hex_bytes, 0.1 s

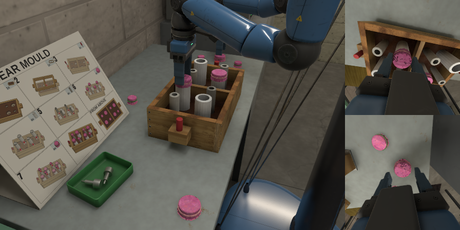R 229 504 1316, 0 100 0, 35 0 94, 65. L 32 398 813, 1 100 0, 35 0 94, 53. Base. Camera 555, 0 55 83, 100 0 0

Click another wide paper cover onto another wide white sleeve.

8008008008008008004F58057FD83B8008008006FE800800800
